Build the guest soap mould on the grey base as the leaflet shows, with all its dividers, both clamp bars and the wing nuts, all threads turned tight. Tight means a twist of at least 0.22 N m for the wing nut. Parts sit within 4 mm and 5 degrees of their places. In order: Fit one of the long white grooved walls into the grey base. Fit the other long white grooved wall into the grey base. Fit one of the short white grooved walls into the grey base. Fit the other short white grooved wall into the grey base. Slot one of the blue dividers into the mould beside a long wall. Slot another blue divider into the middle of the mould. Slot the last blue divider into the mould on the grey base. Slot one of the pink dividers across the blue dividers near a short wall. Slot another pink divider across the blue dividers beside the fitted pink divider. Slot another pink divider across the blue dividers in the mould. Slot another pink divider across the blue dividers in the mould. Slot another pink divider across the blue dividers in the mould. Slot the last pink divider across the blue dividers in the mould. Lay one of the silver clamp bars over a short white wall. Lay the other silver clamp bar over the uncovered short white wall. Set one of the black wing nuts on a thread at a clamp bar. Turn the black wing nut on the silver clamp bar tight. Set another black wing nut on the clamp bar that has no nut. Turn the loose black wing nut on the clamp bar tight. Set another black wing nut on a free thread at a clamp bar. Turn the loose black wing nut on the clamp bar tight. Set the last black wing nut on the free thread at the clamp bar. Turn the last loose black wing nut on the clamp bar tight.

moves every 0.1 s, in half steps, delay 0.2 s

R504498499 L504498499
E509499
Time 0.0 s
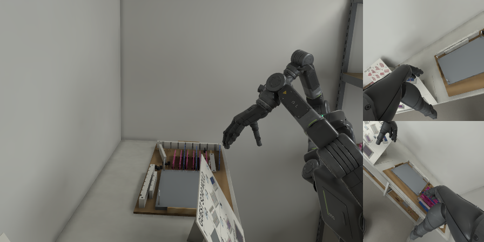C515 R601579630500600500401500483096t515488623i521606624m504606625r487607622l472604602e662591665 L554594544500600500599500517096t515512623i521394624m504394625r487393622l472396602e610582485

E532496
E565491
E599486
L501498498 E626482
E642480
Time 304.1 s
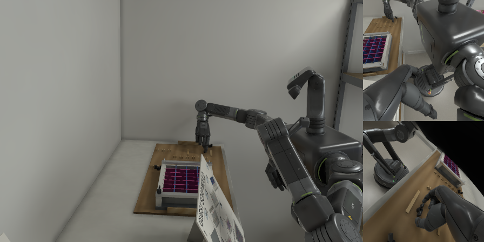C515 R536656710500600500503500400024t515520625i515575625m507544574r490541566l478539559e596611696 L590614505555581481512470405096t515512623i521394624m504394625r487393622l472396602e589614433

Rt500501500i500499500
Rt500505499i500495499m500500499r500500499
Rt501510498i501490498m500500497r500500497l501501498
Rt501512497i501488497l501501497
Rm500500497r500500497
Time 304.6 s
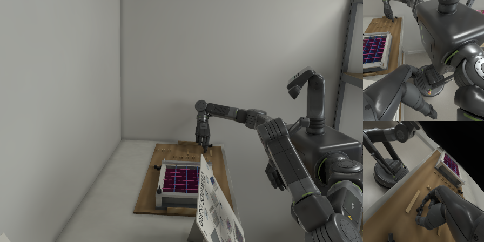C515 R536656710500600501503501400020t515523625i515572625m507543573r490541566l478539559e596611696 L590614505555581481512470405096t515512623i521394624m504394625r487393622l472396602e589614433

R501486498t500512497i501487497m500500497r500500497l501500498
R501464498m500500497r500500497l500500498
R494440485500502500500i502488498m500500497r500500497l500500498
R480422466500506500500
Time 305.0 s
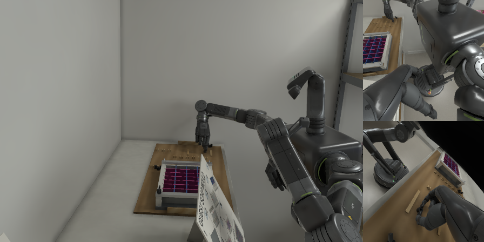C515 R536656710500600500503500400019t515523624i515571625m507544570r490541562l479540556e596611696 L590614505555581481512470405096t515512623i521394624m504394625r487393622l472396602e589614433

R464422441500508500500m500500497r500500497l500501498
R452434422500508500500
R442452408500508500500m500500497r500501497l500501498
R441466402500510500500
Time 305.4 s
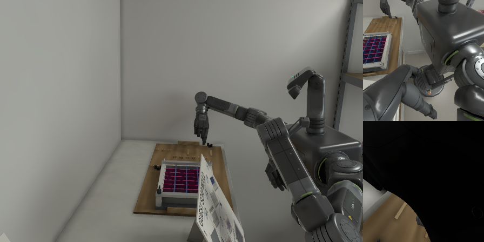C515 R532643704500600500499500400019t515523624i515571625m507544566r490541559l479540554e595609696 L590614505555581481512470405096t515512623i521394624m504394625r487393622l472396602e589614433

R437474397498510501500
R437480397498510501500t501512498m500501499r499501499l500501499
R438484399498510501500
R437488397500510500500
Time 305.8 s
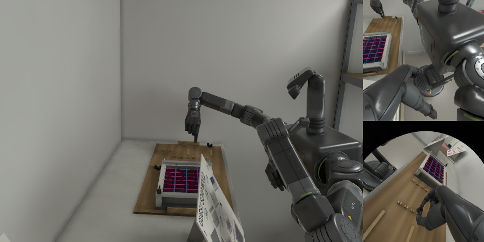C515 R520635686500600501493501400019t515523624i515571625m507544564r490541557l478541552e589606695 L590614505555581481512470405096t515512623i521394624m504394625r487393622l472396602e589614433

R437490397500510500500
R437492397501510502500
R437494397499510502500
R437496397499510502500
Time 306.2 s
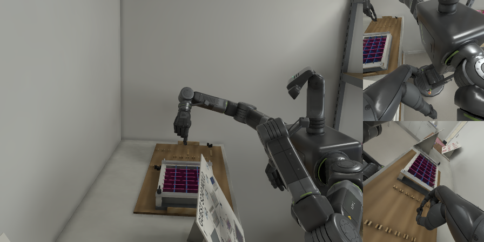C515 R507633666501600501487501401020t515523624i515571625m507545563r490542556l478542551e580602692 L590614505555581481512470405096t515512623i521394624m504394625r487393622l472396602e588614433

R438498399498510501500
R440500402501510502500
R449510417501508502500
R465522439501506502500e467490476 Le499500498
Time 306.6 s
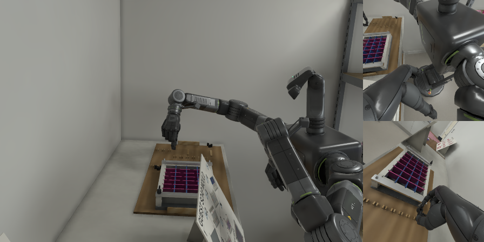C515 R492633645501600500479500402020t515523624i515571625m507545563r490542556l478542551e565597684 L590614505555581481512470405096t515512623i521394624m504394625r487393622l472396602e588614433

R481524468
R494512487499502502500
Rt502512497r500501500
hold
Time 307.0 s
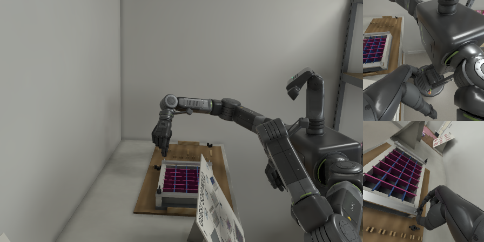C515 R485636634501600501476501403020t515523624i515571625m507545563r490542556l478542551e560596681 L589614504555581481512470405096t515512623i521394624m504394625r487393622l472396602e588614433

hold
hold
hold
hold
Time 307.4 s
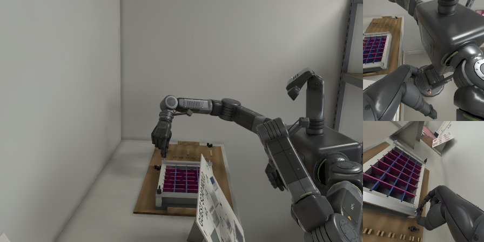C515 R485637634500600500476500403020t516524624i515571625m507545563r490543556l478542551e561596681 L590614505555581481512470405096t515512623i521394624m504394625r487393622l472396602e588614433

R504496501
hold
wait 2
R502500499
R502504501501500502500
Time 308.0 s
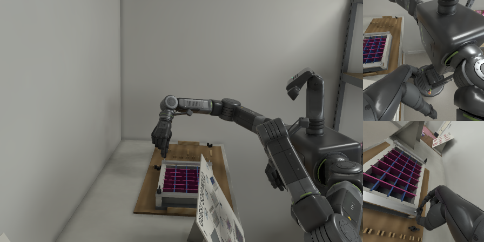C515 R485637634500600500476500403020t516524624i515571625m507545563r490543556l478542551e561596681 L590614505555581481512470405096t515512623i521394624m504394625r487393622l472396602e588614433

R502508501501500504500
R504508501
R504510501
R502510499
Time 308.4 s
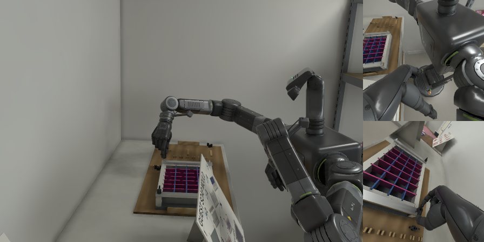C515 R485638634498600501476500403020t516524624i515571625m507545563r490543556l478542551e561597682 L590614505555581481512470405096t515512623i521394624m504394625r487393622l472396602e588614433

R502512499
R502492499
hold
hold
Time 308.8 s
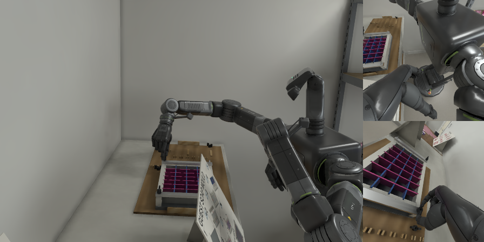C515 R485640634498600501476500403020t516524624i515572625m507545563r490543556l478542551e562598682 L590614505555581481512470405096t515512623i521394624m504394625r487393622l472396602e588614433

hold
hold
hold
Rt500506499i500493499
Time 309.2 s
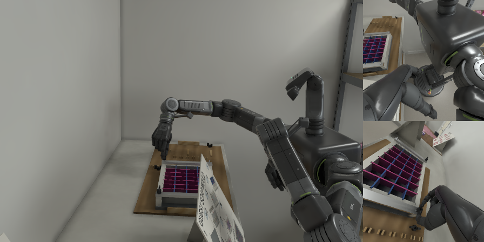C515 R485639635498600500476500403019t516524624i515572626m507545563r490543556l478542551e562598682 L590614505555581481512470405096t515512623i521394624m504394625r487393622l472396602e588614433

Rt500499500i500499500
Ri500501500
Rt500499500i500502500
Rt500498500i500502500
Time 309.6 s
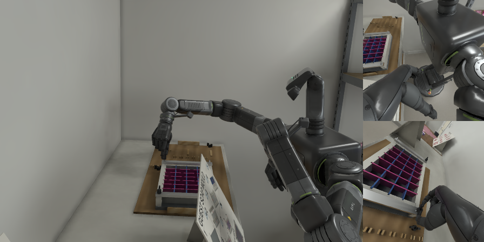C515 R485639635498600501476500403021t516522624i515573626m507545563r490543556l478542551e562597682 L589614505555581481512470405096t515512623i521394624m504394625r487393622l472396602e588614433

Rt500497500i500503500
Rt500496500i500503500m500500501
Ri500502500m500499505r500498504l500500503
Rt500497500m500500506r500499504l501498505
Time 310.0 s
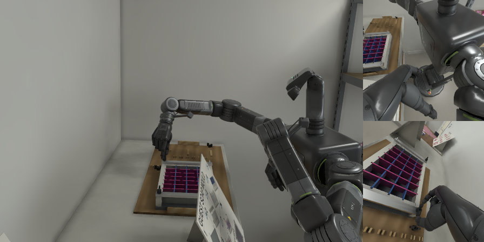C515 R485639635498600501476500403025t515520624i515576626m507545563r490543556l478542551e562597682 L590614505555581481512470405096t515512623i521394624m504394625r487393622l472396602e588614433

Rm500500506r500498507l500499503
R502496499m500500506l501498504
R502494499m500499505r500499505l501499504
R502482499r500500502l501499503
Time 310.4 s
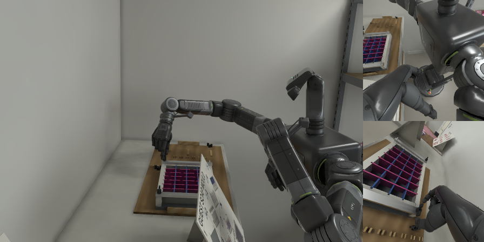C515 R485639635498600501476500403029t515517624i515577626m507544570r490541562l478540555e562597682 L590614505555581481512470405096t515512623i521394624m504394625r487393622l472396602e588614433

R502462499r500500502l500500502
R511462503499492498500t500501500i500498499
R524486512499478496500t500510499i501489498m500500499r500500499l501500500
R529514515499474496500t500502500i500497500m500500501r500501500l500500501
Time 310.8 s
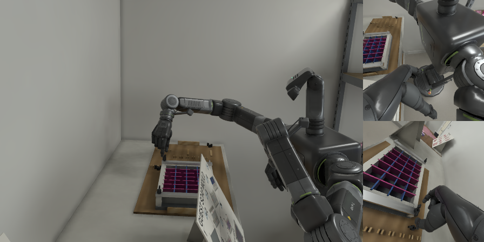C515 R485635635498600500476500403028t515517624i515577626m507543574r490540566l479539559e561597682 L590614505555581481512470405096t515512623i521394624m504394625r487393622l472396602e588614433

R518530512499484498500t500505500i500496500r500501500l501500500
R501528502t501518496i502484496m500500498r500500498l500500498
R481516493t500503500i500497500m500501500r500499500l501500500
R471502493t499495501i499506501l500500501
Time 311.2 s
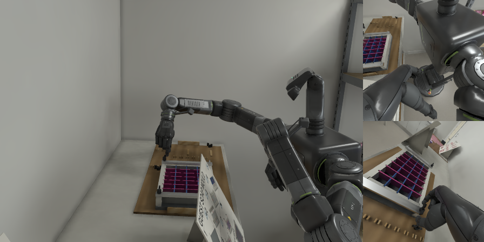C515 R489638637500600500489500401019t515523624i515570625m507543574r490541566l479539559e562598682 L590614505555581481512470405096t515512623i521394624m504394625r487393622l472396602e588614433

R468496503500498500500t499489502
R469498515i498512502
R471498524i497513502e484494486
R486500531i497510501e497490497
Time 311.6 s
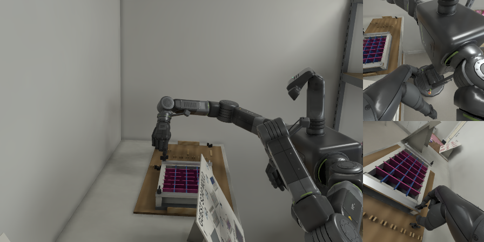C515 R485639638500600500490500401018t515522624i517566624m507544574r490540566l479539560e558598679 L590614505555581481512470405096t515512623i521394624m504394625r487393622l472396602e588614433

R499500535e510496508
R513500532
R525498524i498497500
R536498511i500494500
